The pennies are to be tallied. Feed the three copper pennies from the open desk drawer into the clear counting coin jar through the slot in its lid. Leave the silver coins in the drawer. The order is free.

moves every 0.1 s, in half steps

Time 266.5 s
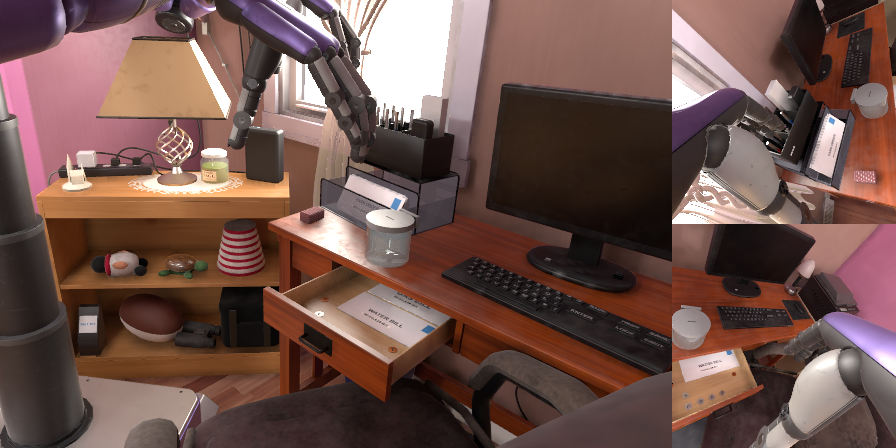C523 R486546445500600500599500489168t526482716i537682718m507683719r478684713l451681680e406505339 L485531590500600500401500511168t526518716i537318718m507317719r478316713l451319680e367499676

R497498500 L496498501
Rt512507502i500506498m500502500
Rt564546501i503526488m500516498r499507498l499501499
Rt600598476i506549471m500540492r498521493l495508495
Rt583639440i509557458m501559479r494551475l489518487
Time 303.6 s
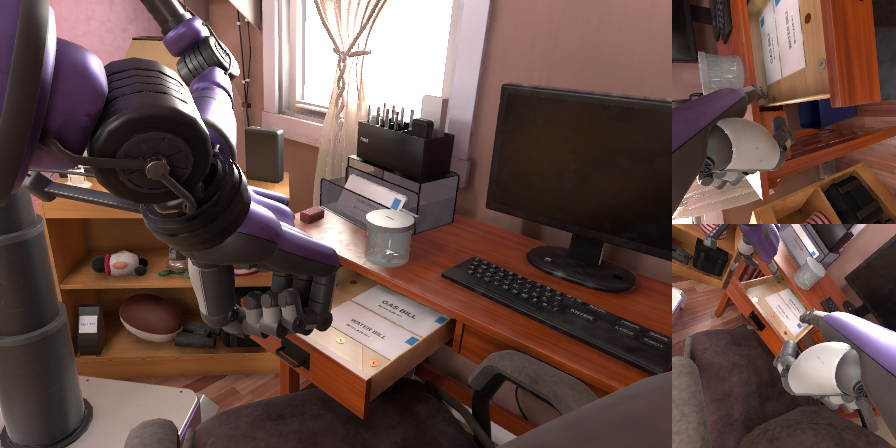C523 R479598368504599490544508589000t557636665i547751669m509570612r483566603l461566596e367476289 L459633508479572566402483488000t558364667i547249669m510429612r483434602l462436596e417531567

L498512501
hold
hold
hold
L497498500500500500500
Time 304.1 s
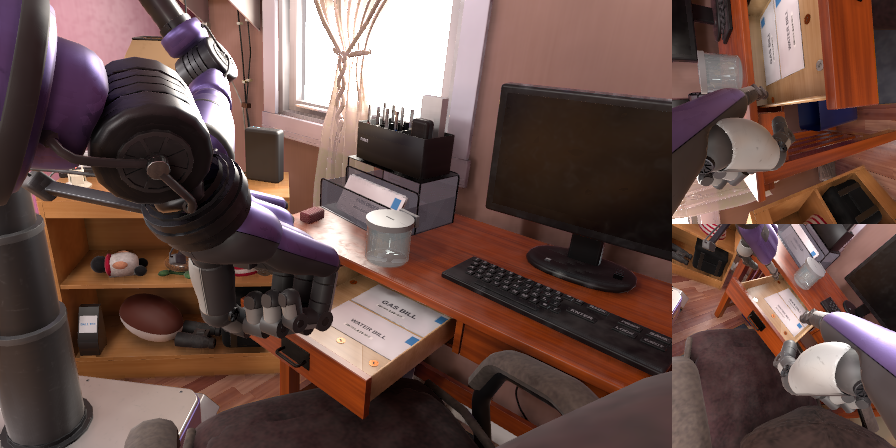C523 R479598368504599490544508589000t557636665i547751669m509570612r483566603l461566596e367476289 L459635507480574565402485488000t558364667i547249669m510429612r483434602l462436596e417532568

hold
L500500500
L503506503500498497500
L507516505502496496500
L512528505502496493500
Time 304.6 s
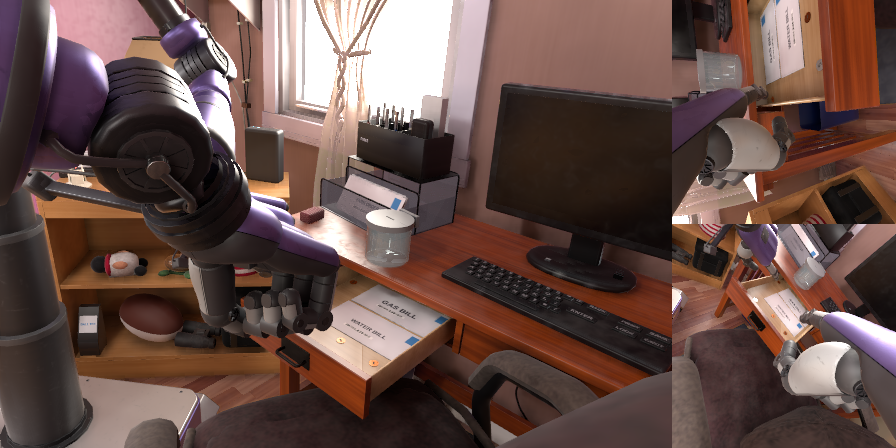C523 R479598369504599490544508589000t557636665i547751669m509570612r483566603l461566596e367476289 L460637508480573565402486486000t558364667i547249669m510429612r483434602l462436596e416532566

L516534507504494489500
L519534510504492489500
L520532512501494489500
L523530515500494487500
L521528516501494486500
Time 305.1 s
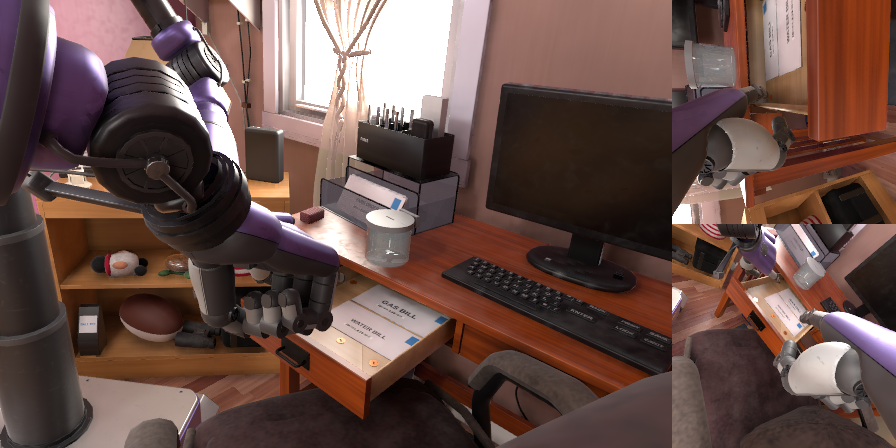C523 R479598368504599490544508589000t557636665i547751669m509570612r483566603l461566596e367476289 L466647511480572567403494477000t558364667i547249669m510429612r483434602l462436596e413534557

L522526518503494487500
L524524516501494489500
L524524519500494487500
L522522518500496487500
L520518517500498490500
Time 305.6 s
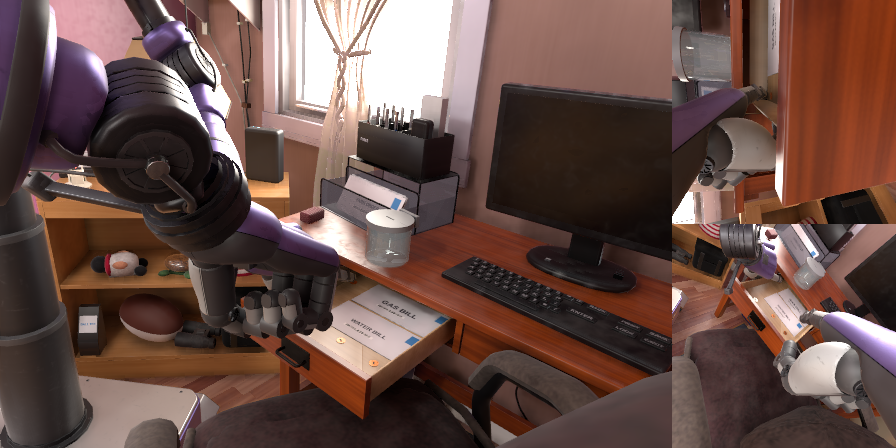C523 R479598368504599490544508589000t557636665i547751669m509570612r483566603l461566596e367476289 L473654516481571568405504469000t558364667i547249669m510429612r483434602l462436596e410534548

L517512514499498493500
L514508517499500493500
L513504515
L511504517
L510504515502498499500
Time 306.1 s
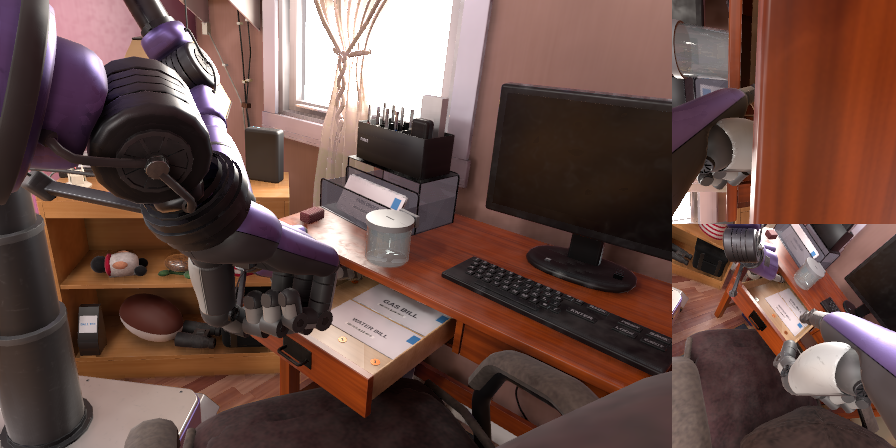C523 R479598369504599490544508589000t557636665i547751669m509570612r483566603l461566596e367476289 L477657520484572568405508469000t558364667i547249669m510429612r483434602l462436596e410534548

L508502509
L504500505
hold
hold
hold
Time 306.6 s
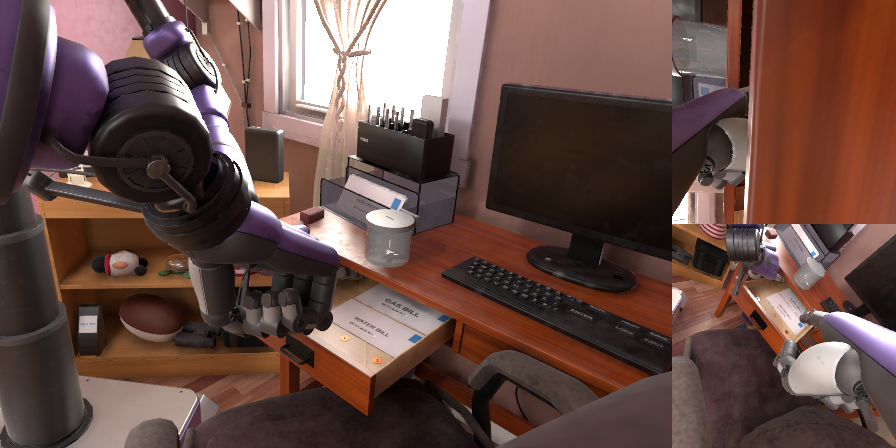C523 R479598368504599490544508589000t557636665i547751669m509570612r483566603l461566596e367476289 L478658521484573567405508469000t558364667i547249669m510429612r483434602l462436596e410534550

hold
L499500498
L499504498
L499508498
L497508497
L492506494506498501500
L486500477i500501501
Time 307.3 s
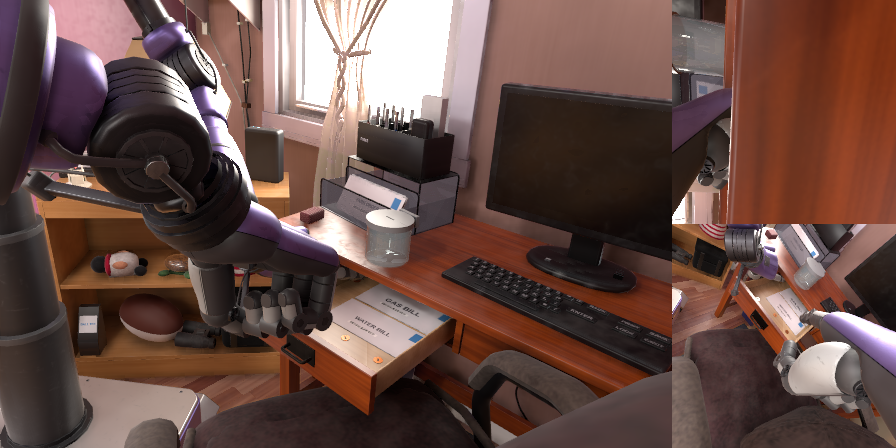C523 R479598369504599490544508589000t557636665i547751669m509570612r483566603l461566596e367476289 L478660522485573566406509469000t558364667i546248668m510429612r483434602l462436596e409534550

L482498476i501502503e491482417
L482498476i502503504e492482415
L488498482i503504505
L490500485
L493500488i503502502
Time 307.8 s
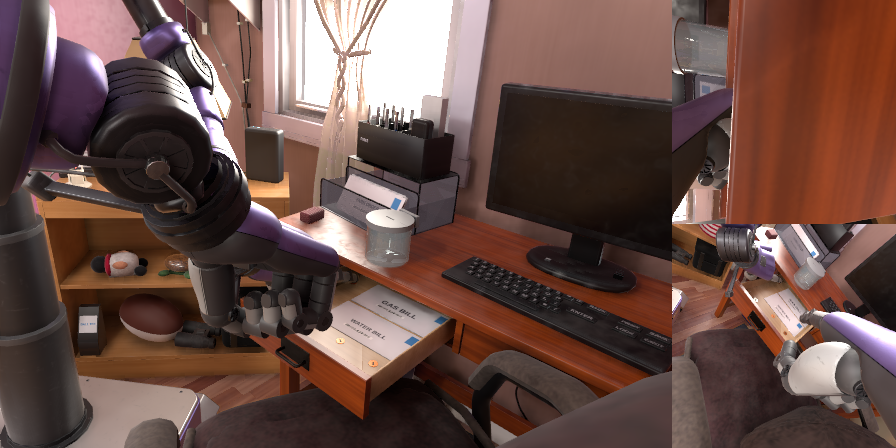C523 R479598369504599490544508589000t557636665i547751669m509570612r483566603l461566596e367476289 L475660518486574566406510469000t558364667i547250671m510429612r483434602l462436596e408534547

Li503501500
Li502499499
Li501498498
L498498494i500498498
L498492494i499500499
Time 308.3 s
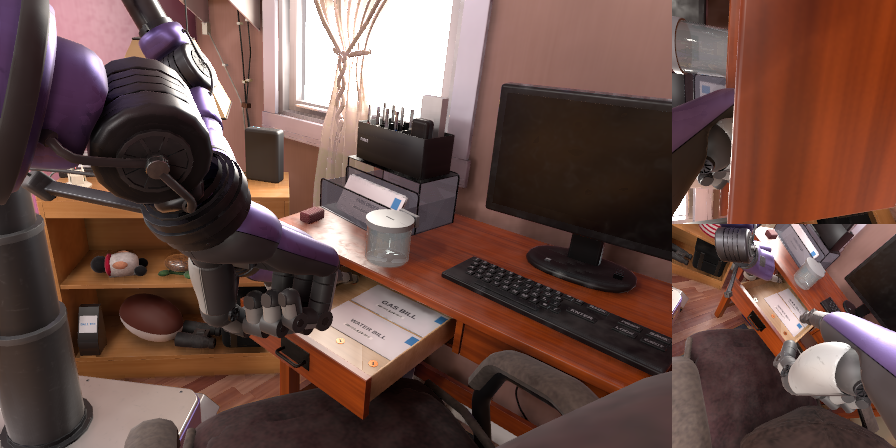C523 R479598369504599490544508589000t557636665i547751669m509570612r483566603l461566596e367476289 L474660517486574566406510469000t558364667i548248669m510429612r483434602l462436596e408534547

L499488496507498505500i498500500
L500482497506498508500i498501501
L500478500508500509500i500501501
L501476504509502514500
L501478507507504515500
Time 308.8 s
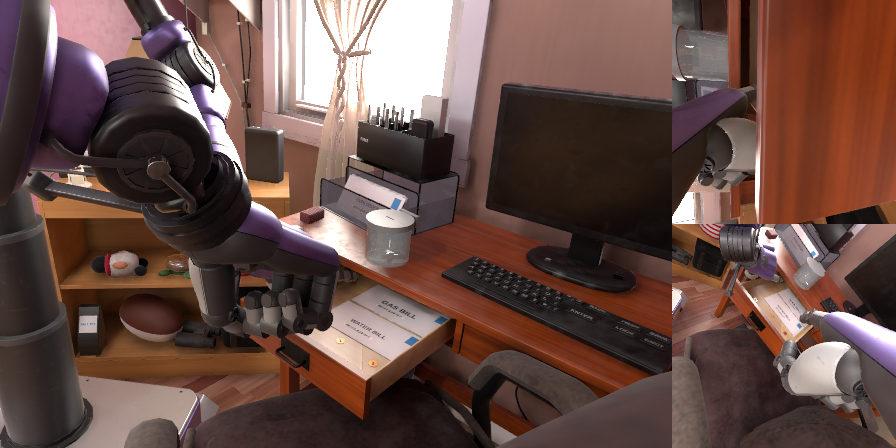C523 R479598368504599490544508589000t557636665i547751669m509570612r483566603l461566596e367476289 L474655517482570569405505471000t558364667i547249669m510429612r483434602l462436596e410533547

L500478510507504515500
L498480510507504515500
L498478507506504513500
L499478508506504513500
L499480508507504515500
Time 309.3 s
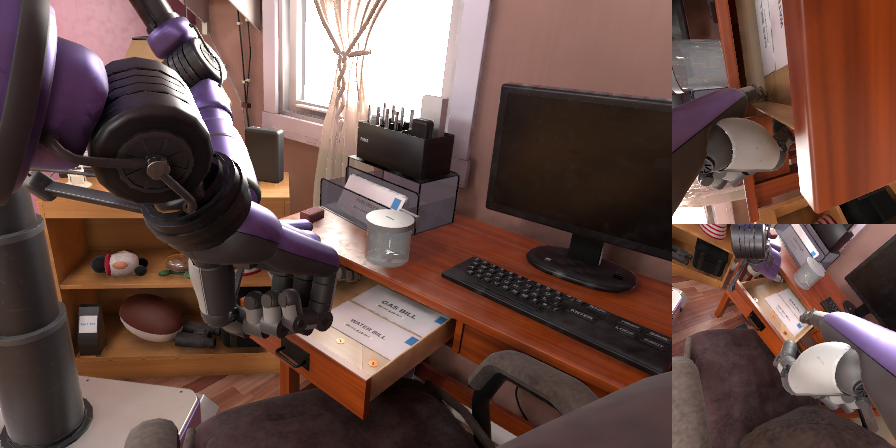C523 R479598368504599490544508589000t557636665i547751669m509570612r483566603l461566596e367476289 L474650520477563574403493475000t558364667i547249669m510429612r483434602l462436596e414531550

L499480508506504513500
L502482509506504511500
L503488510504502507500
L506494513
L507496512
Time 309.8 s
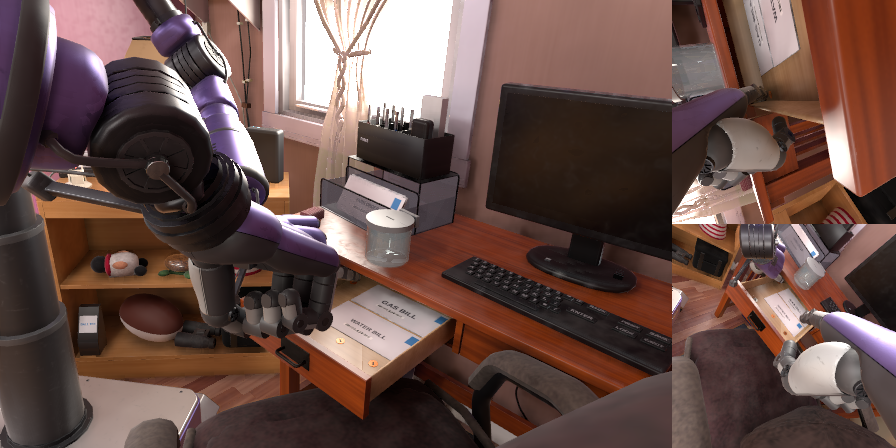C523 R479598368504599490544508589000t557636665i547751669m509570612r483566603l461566596e367476289 L475646523473557577404485477000t558364667i547249669m510429612r483434602l462436596e416530550

L506500511500500500500
L505500509
L501500507
L497498505
L494502505
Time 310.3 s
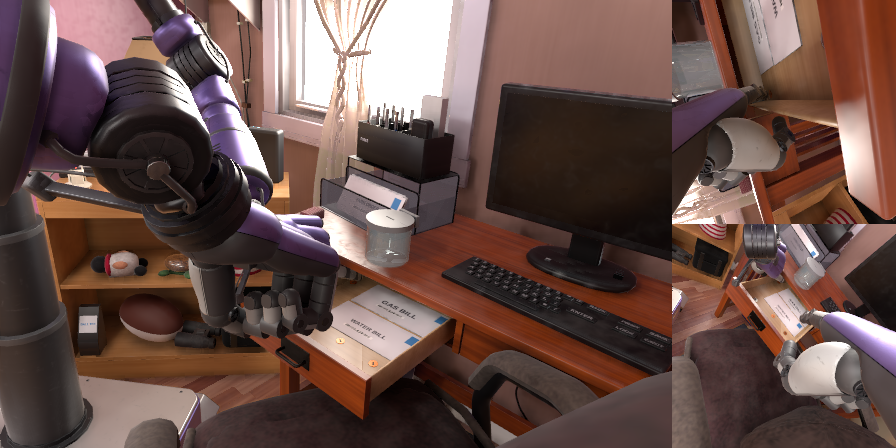C523 R479598368504599490544508589000t557636665i547751669m509570612r483566603l461566596e367476289 L477647525473557577404485477000t558364667i547249669m510429612r483434602l462436596e416530552

L495504504
L497504503
L497504500
Li501501502
Li502503504
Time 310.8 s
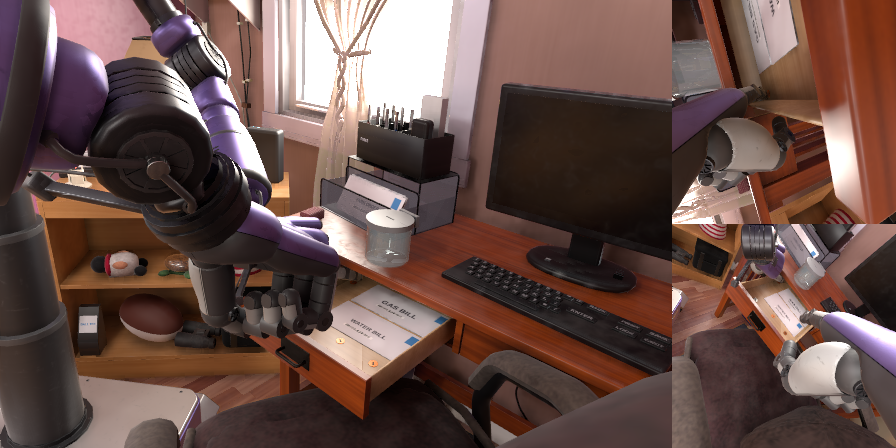C523 R479598368504599490544508589000t557636665i547751669m509570612r483566603l461566596e367476289 L477648525473557577404486477000t558364667i545249669m510429612r483434602l462436596e416530551

Li504503504
Li505502503
Li505501501
Li505499498
Li504496495
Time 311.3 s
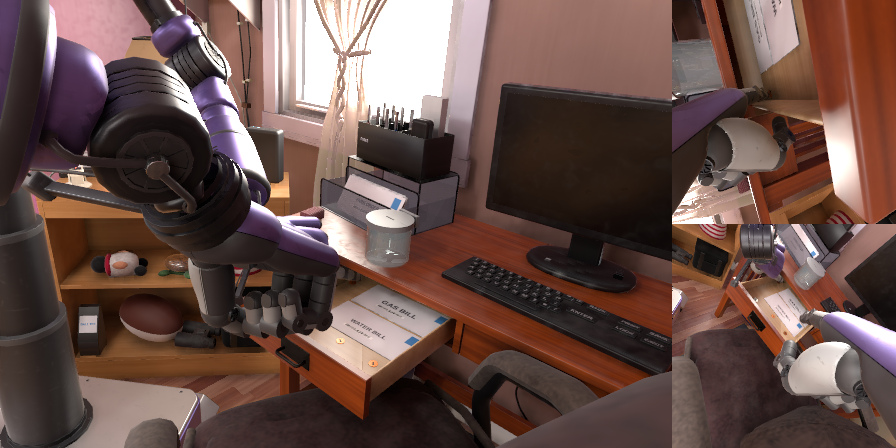C523 R479598368504599490544508589000t557636665i547751669m509570612r483566603l461566596e367476289 L477648525474558577403487477000t558364667i548250671m510429612r483434602l462436596e416530551

L493500498i503496494
L489498493i501496494
L485498489i499497495
L483498486i497502502
L482498484i495507509
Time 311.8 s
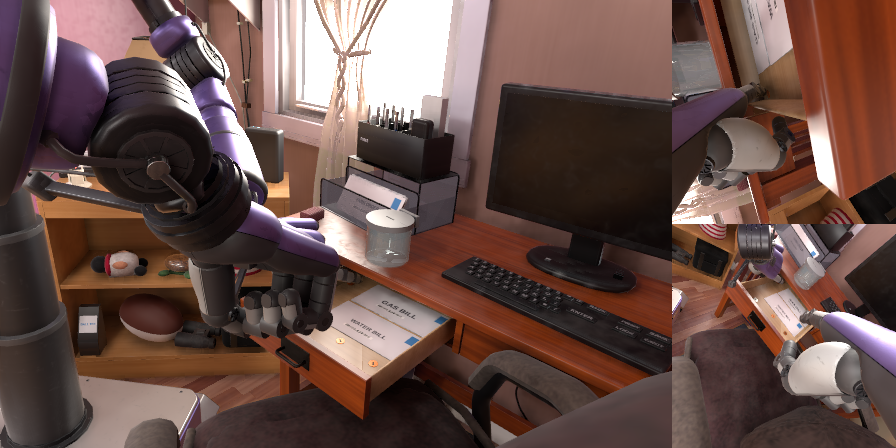C523 R479598368504599490544508589000t557636665i547751669m509570612r483566603l461566596e367476289 L474648523473558577404486477001t558364667i547244663m510429612r483434602l462436596e415531550

L480498485i496507509
L479498484498500501500i499506507e498492473
L479498484496502501500i503505506
L484498487i506504505
L488500492i508502503
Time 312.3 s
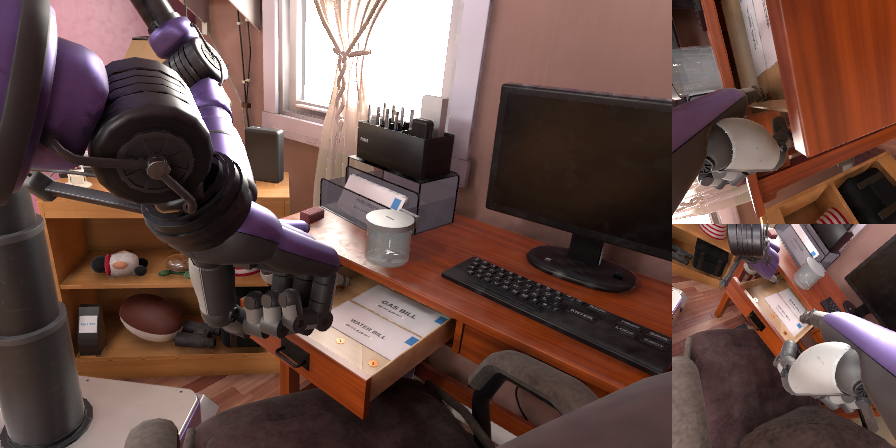C523 R479598368504599490544508589000t557636665i547751669m509570612r483566603l461566596e367476289 L470648518475560576403486479000t558364667i545252673m510429612r483434602l462436596e414531550

L492500496500498503500i510499499
Li510497496
Li508497495
Li504496494
Li500496494
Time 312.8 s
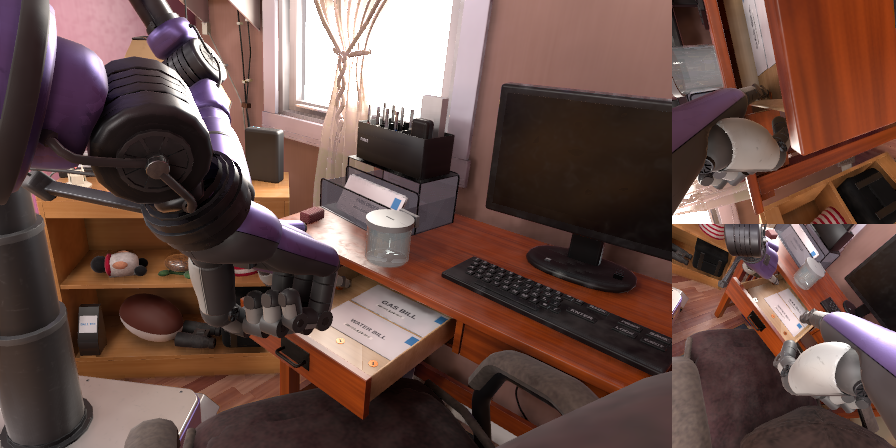C523 R479598369504599490544508589000t557636665i547751669m509570612r483566603l461566596e367476289 L469648518475560576403488478000t558364667i551247667m510429612r483434602l462436596e413532549

L498498501i496499498
L500490503i493503503
L500484503i492507509
L497484503500504503500i497505507
L492490506501506504500i502501502
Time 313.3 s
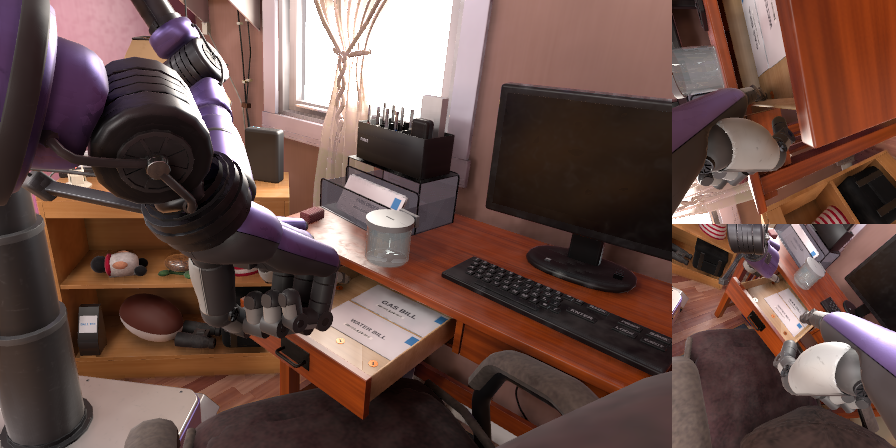C523 R479598368504599490544508589000t557636665i547751669m509570612r483566603l461566596e367476289 L469646518475560576403485480000t558364667i543250671m510429612r483434602l462436596e414531552

L492498506501506504500i506499498
L495504504i508498497
L497506503i504498498
L497506500i500499500
Li497501502
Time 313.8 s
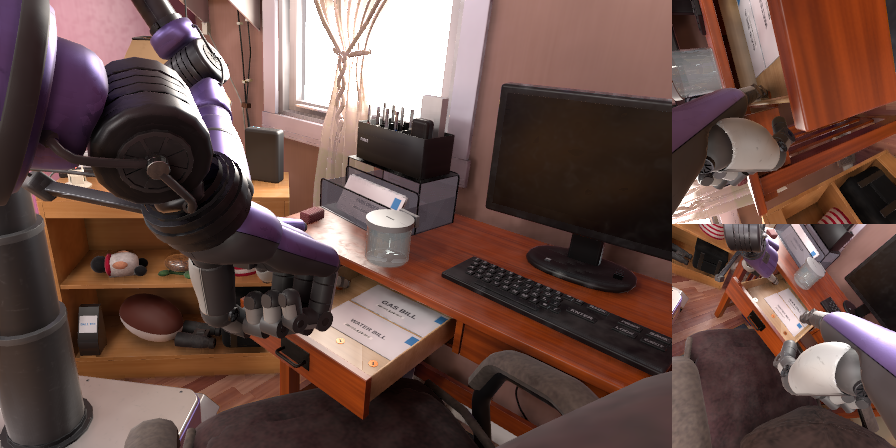C523 R479598368504599490544508589000t557636665i547751669m509570612r483566603l461566596e367476289 L468647518476559577403484482000t558364667i548247667m510429612r483434602l462436596e414532553

Li496504505
Li497503504
Li500501501
Li504497495
Li507496495
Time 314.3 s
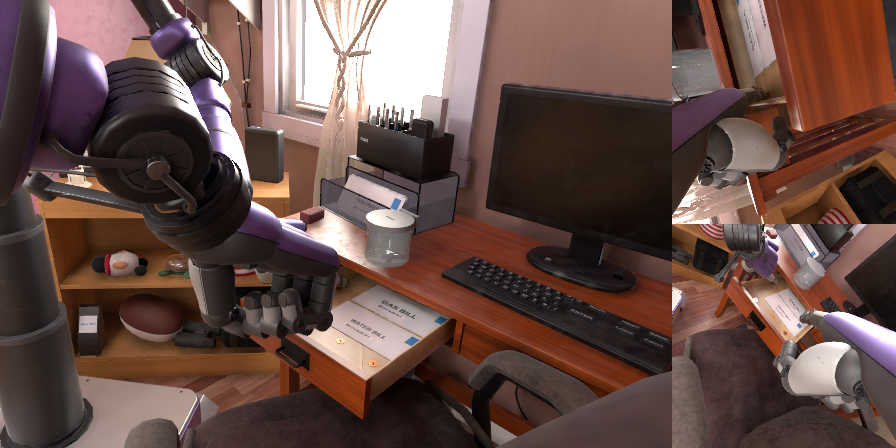C523 R479598368504599490544508589000t557636665i547751669m509570612r483566603l461566596e367476289 L468647518476559577403484483000t558364667i545249669m510429612r483434602l462436596e414532553

Li508497495
L499498498i507500498
L499498498i504499497
Li500504504
Li496504507
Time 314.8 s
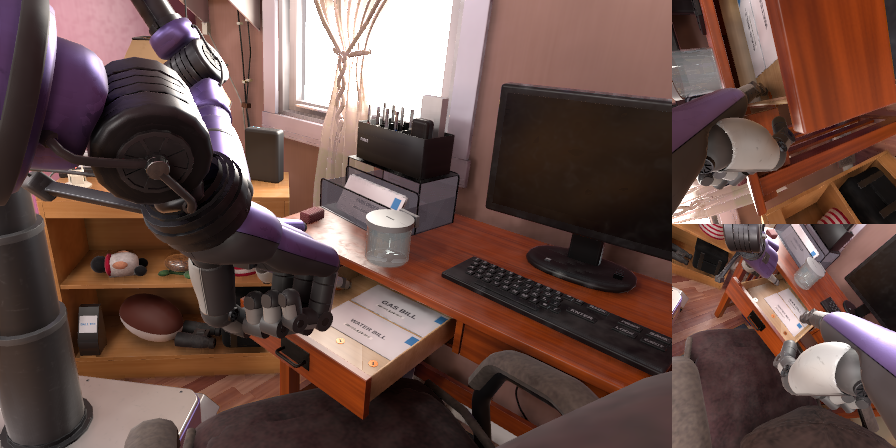C523 R479598368504599490544508589000t557636665i547751669m509570612r483566603l461566596e367476289 L468647518476559577403484482000t558364667i551245664m510429612r483434602l462436596e414532553

Li493503505
L498496501i493504505
L500488500i495505506
L502484496498498501500i500502502
L499488493497496503500i505500499
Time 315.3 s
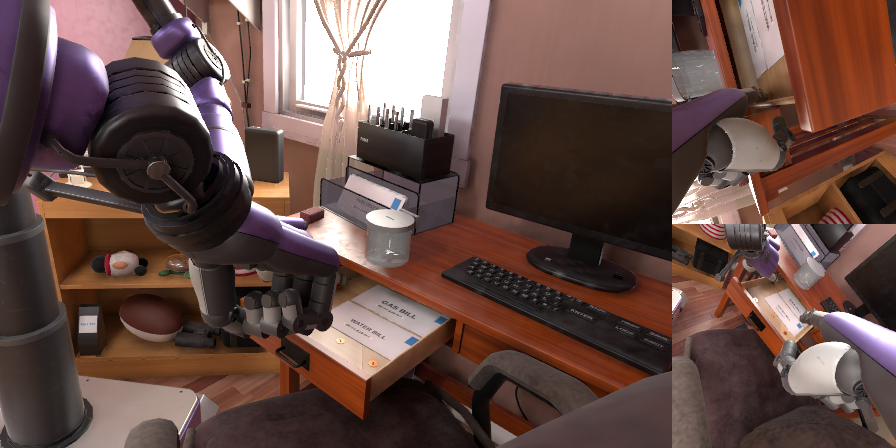C523 R479598368504599490544508589000t557636665i547751669m509570612r483566603l461566596e367476289 L468646517476560577403484482000t558364667i542251673m510429612r483434602l462436596e415531554

L499492493497492503500i509497496
L500494490497492503500i504497497
L498494488497492503500i500499499
L497494487496492501500i497500501
L498494488496492501500
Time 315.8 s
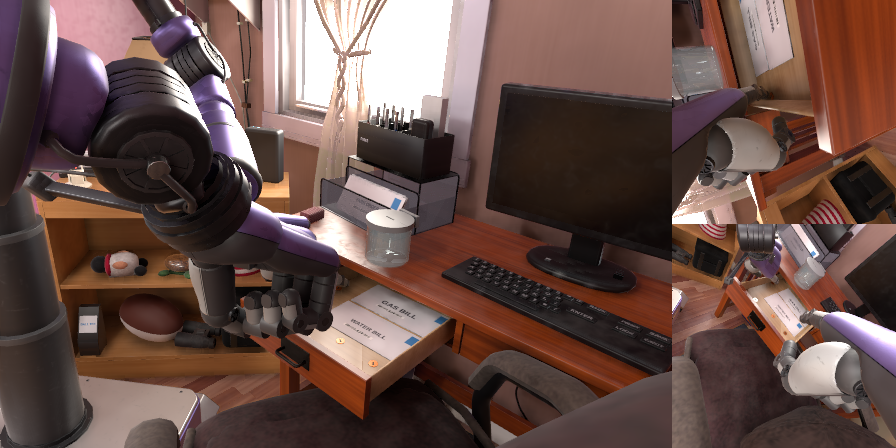C523 R479598368504599490544508589000t557636665i547751669m509570612r483566603l461566596e367476289 L468645514469561572405480476000t558364667i548249669m510429612r483434602l462436596e415530551

L498494491496494501500
L498498494497496500500i500499499
L497502500i500499498
L495506504i500498497
L497506503i500499498
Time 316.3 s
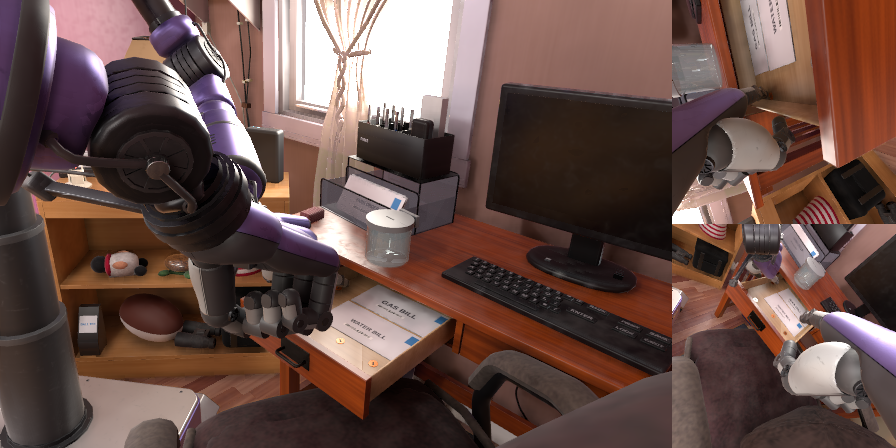C523 R479598368504599490544508589000t557636665i547751669m509570612r483566603l461566596e367476289 L468645513466563570406479473000t558364667i547247668m510429612r483434602l462436596e415530549

L497504500i500502502
hold
Li500504504
Li501504504
Li501503504
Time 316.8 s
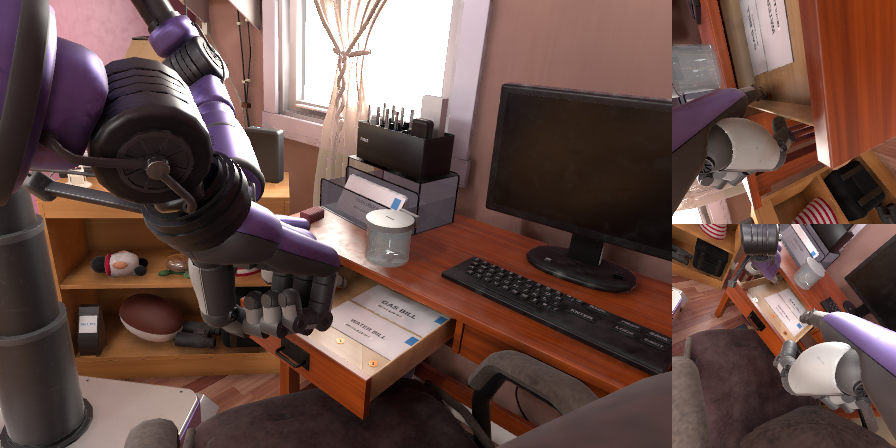C523 R479598368504599490544508589000t557636665i547751669m509570612r483566603l461566596e367476289 L468646513466563570406480473000t558364667i546251671m510429612r483434602l462436596e415530549

Li502501502
Li503499500
Li503497497
Li503496495
L495500497i502496494
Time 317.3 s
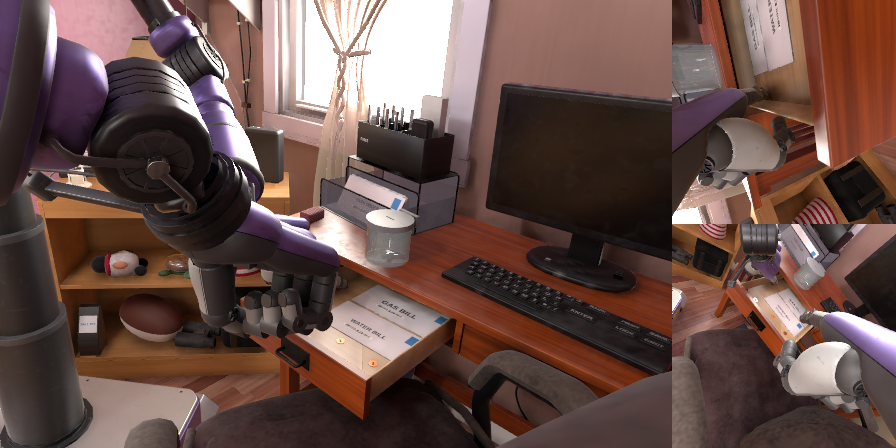C523 R479598368504599490544508589000t557636665i547751669m509570612r483566603l461566596e367476289 L468646513467563570406480473000t558364667i548248669m510429612r483434602l462436596e415530549

L491500492500498503500i501496494
L486498486498498501500i499497495
L481498480i498501501
L478498477497498500500i498505506
L476498474i499506507
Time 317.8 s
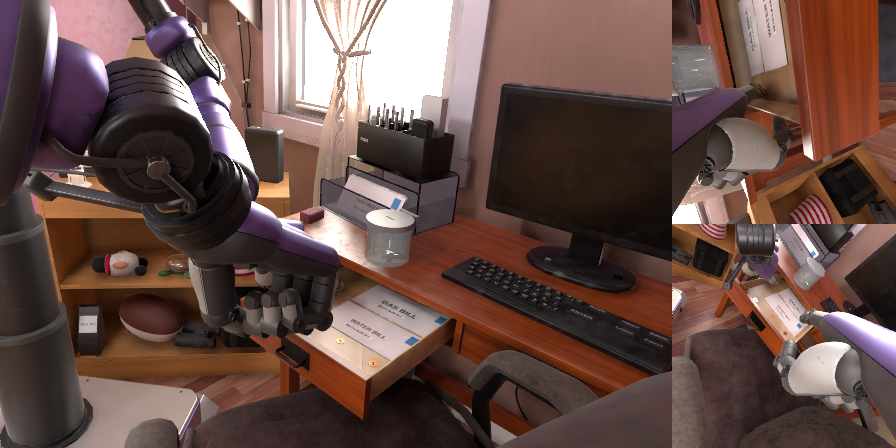C523 R479598368504599490544508589000t557636665i547751669m509570612r483566603l461566596e367476289 L464646508465564568406480471000t558364667i546246665m510429612r483434602l462436596e413531546

L474498472498498501500i501507509e495488460
L470498470497498503500i502504506
L469496469i503504506
L466498468497498503500i505501501
L466498468497498503500i505498497
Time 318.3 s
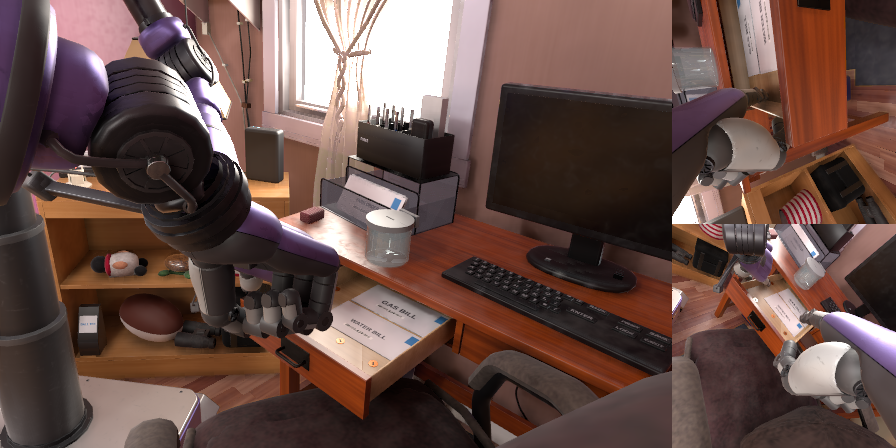C523 R479598368504599490544508589000t557636665i547751669m509570612r483566603l461566596e367476289 L456646499464566566407480470000t558364667i547252673m510429612r483434602l462436596e410532541

L468500467495500504500i505496495
L469500469495500504500i503496494
L473498473i501496494
L478498479i499496494
L487498487498498504500i496501501
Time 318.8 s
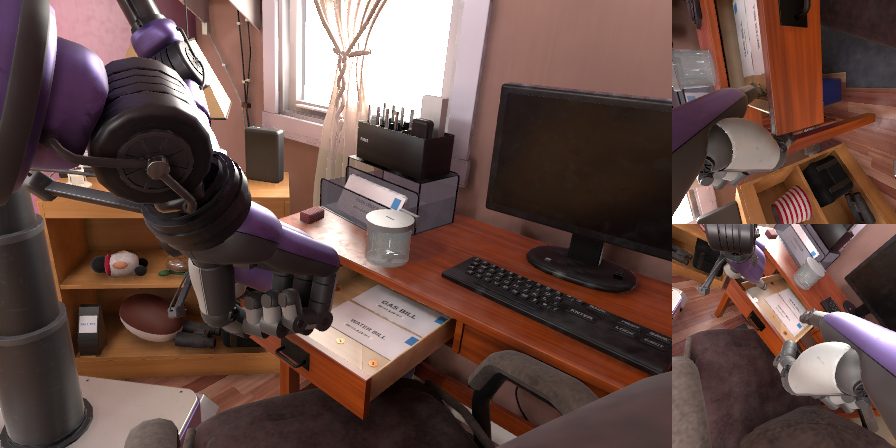C523 R479598368504599490544508589000t557636665i547751669m509570612r483566603l461566596e367476289 L449646491464567564407479470001t558364667i549244663m510429612r483434602l462436596e406533537

L493498495i497504505
Li499505506
L497498503500500500500i501504505
Li502504506
L498496501i503504506
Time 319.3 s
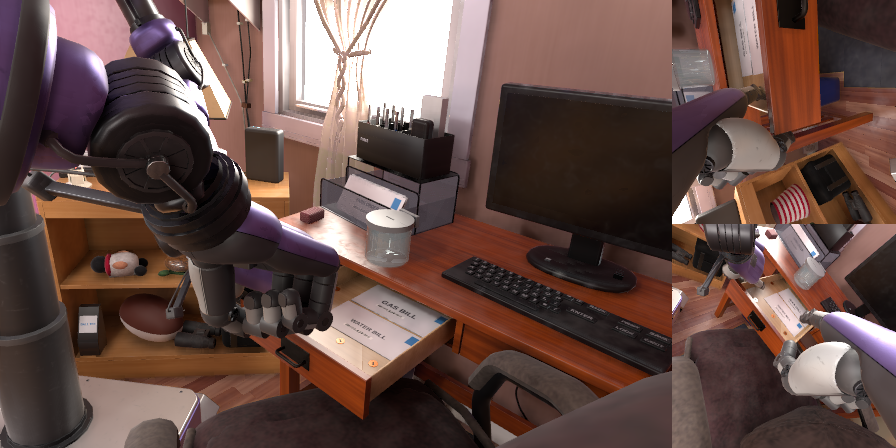C523 R479598368504599490544508589000t557636665i547751669m509570612r483566603l461566596e367476289 L449646491463568564407478469000t558364667i546249670m510429612r483434602l462436596e406533537

L500488500
L504482505i503503502
L521478519501500504500i501496495
L539480535504500507500i499497496
L551484549508500509500i498498497e537470495
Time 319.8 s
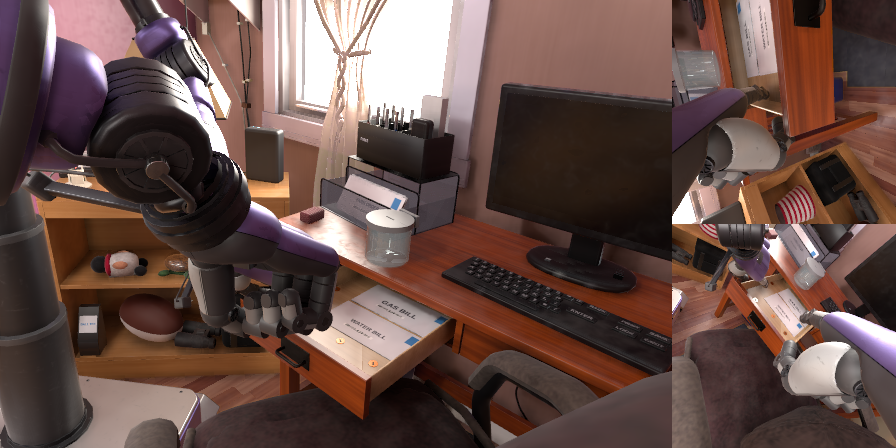C523 R479598368504599490544508589000t557636665i547751669m509570612r483566603l461566596e367476289 L453642494462566565408477470000t558364667i549249670m510429612r483434602l462436596e410532541

L556486555508500509500
L557486557506502508500i499499499
L553488555505502506500
L540498548
L527504535502500499500
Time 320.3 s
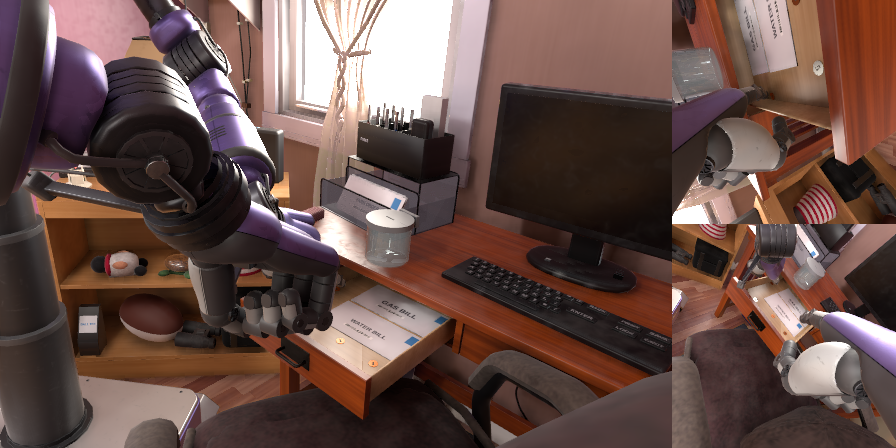C523 R479598369504599490544508589000t557636665i547751669m509570612r483566603l461566596e367476289 L468640509457559569410471469000t558364667i547249669m510429612r483434602l462436596e418527545

L508508522502502499500
L495508512
L489510506
L491510505
L491508502
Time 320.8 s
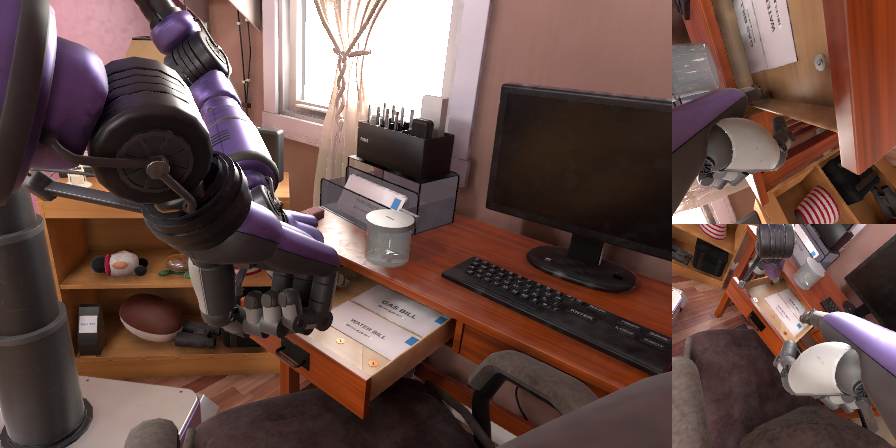C523 R479598368504599490544508589000t557636665i547751669m509570612r483566603l461566596e367476289 L468642513458559569409472469000t558364667i546248668m510429612r483434602l462436596e417528546

L490508500i501502502
L486504496i503503503
L483502488i505505505
L480500485i507506507
L480500485i509506507
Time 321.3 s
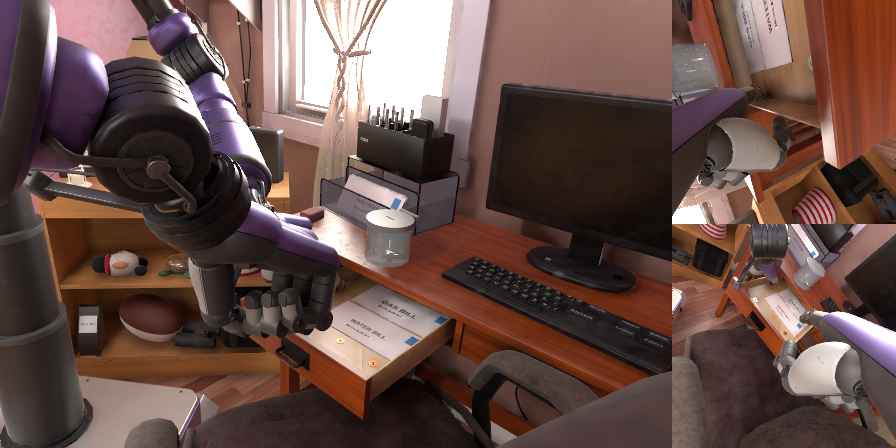C523 R479598368504599490544508589000t557636665i547751669m509570612r483566603l461566596e367476289 L466643511460560569408474469000t558364667i546249669m510429612r483434602l462436596e415529545

L483500488i509506507
L484502493
Li506503503
L490502498i503502502
Li501501500
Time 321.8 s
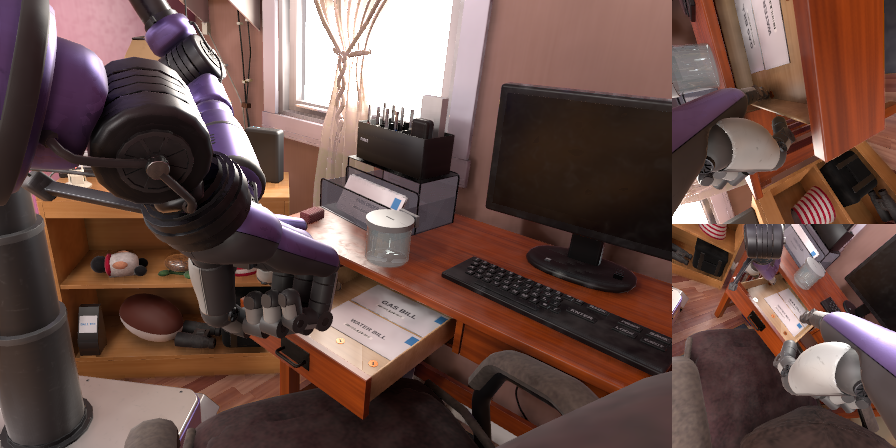C523 R479598368504599490544508589000t557636665i547751669m509570612r483566603l461566596e367476289 L464643509461560569408476469000t558364667i549250671m510429612r483434602l462436596e414529544

Li500499498
Li499499498
Li499499499
L494500499i500501501
L493500498499498506500i502502503
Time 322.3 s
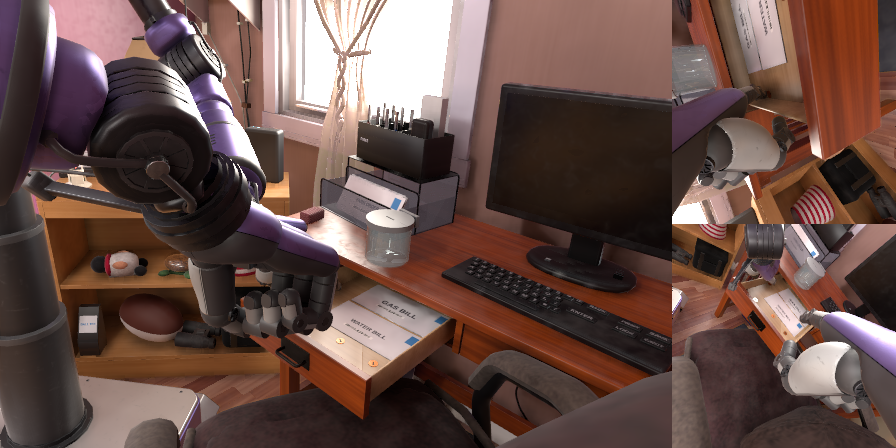C523 R479598368504599490544508589000t557636665i547751669m509570612r483566603l461566596e367476289 L464644508460559570409474469000t558364667i544247667m510429612r483434602l462436596e414529543

L492500496502496506500i505504506
L489498496504496505500i507504506
L486500496504496505500i509507508
L484502493i508504504
L480502491501498507500i507500499
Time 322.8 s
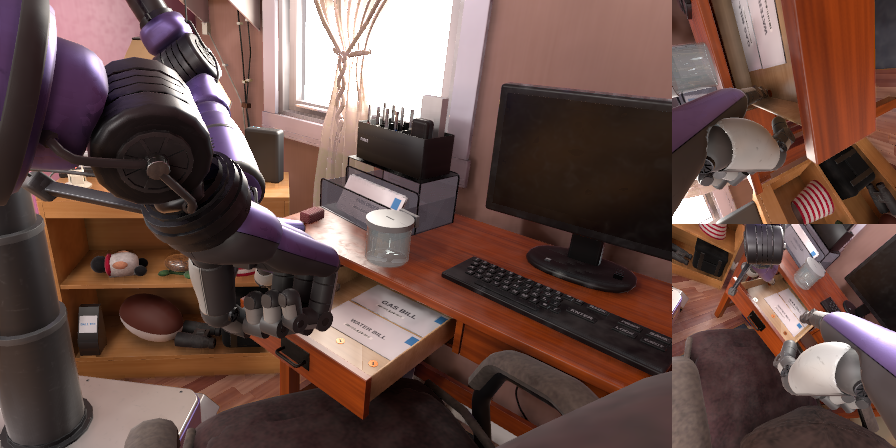C523 R479598368504599490544508589000t557636665i547751669m509570612r483566603l461566596e367476289 L462643506458558570409475466000t558364667i549247668m510429612r483434602l462436596e413528538

L477502488i505499498
L477500485i502499498
L479500484i500502501
L479500484i497505505
L480498485i496510512
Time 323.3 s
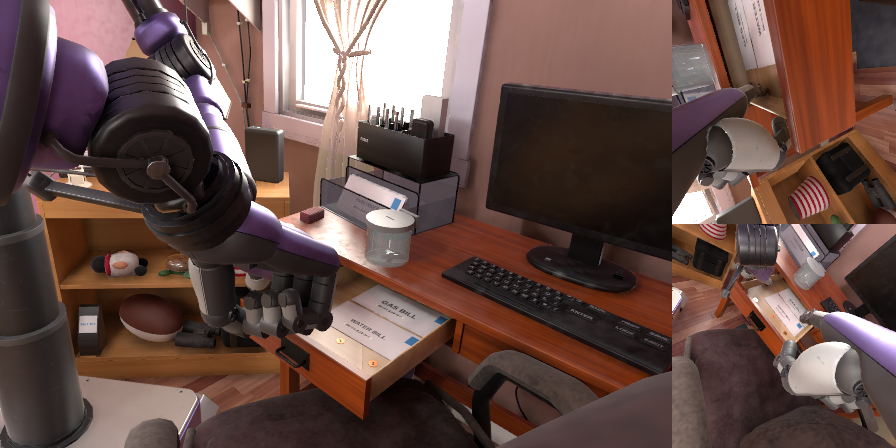C523 R479598368504599490544508589000t557636665i547751669m509570612r483566603l461566596e367476289 L458644502457557570410475465001t558364667i547245663m510429612r483434602l462436596e410529534

L481498487i498506508
L485498492i500505507
Li502505507
Li504506508
Li505509511
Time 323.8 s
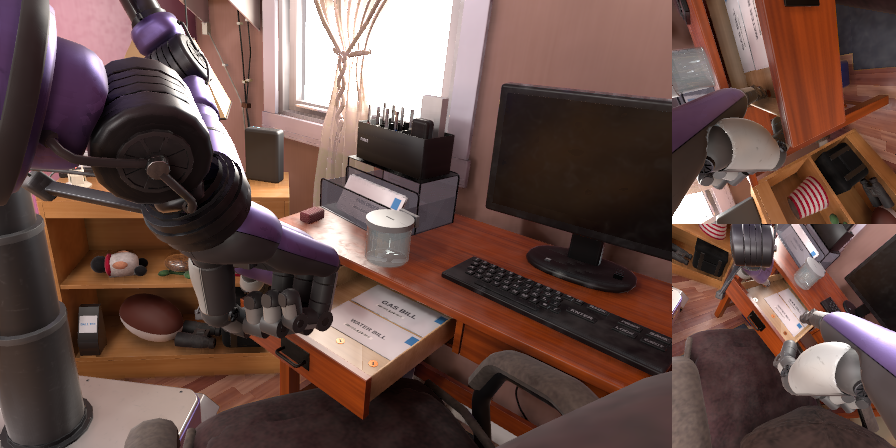C523 R479598368504599490544508589000t557636665i547751669m509570612r483566603l461566596e367476289 L456643500458557570409474466000t558364667i546246667m510429612r483434602l462436596e409529533

Li506507508
Li507503503
L491502505i506499498
L491502505501498507500i505497495
L490500503499502508500i504497495
